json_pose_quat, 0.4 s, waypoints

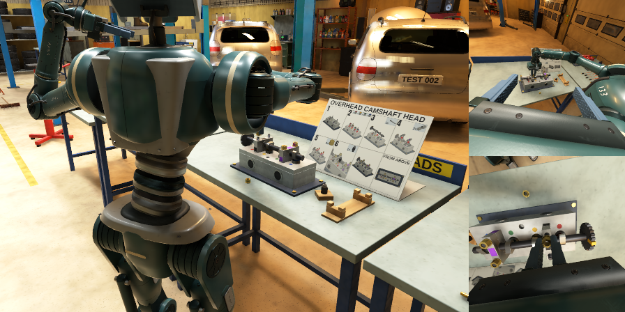R 557 -43 171, 0 0 -100, 36 93 0, 16. L 239 270 531, 55 -77 -31, -81 -58 0, 110. Base. Camera -661 -530 554, 84 41 -35, 43 -90 -1
{"right": {"position": [0.557, -0.043, 0.171], "rotation": [0.000, 0.181, 0.983, 0.001], "gripper": 0.016}, "left": {"position": [0.239, 0.270, 0.531], "rotation": [0.269, 0.720, -0.371, 0.521], "gripper": 0.110}, "base": [0.000, 0.000, 0.000]}

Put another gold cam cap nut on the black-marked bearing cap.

{"right": {"position": [0.556, -0.042, 0.161], "rotation": [0.000, 0.182, 0.983, 0.002], "gripper": 0.007}, "left": {"position": [0.238, 0.270, 0.531]}, "base": [0.000, 0.000, -0.001]}
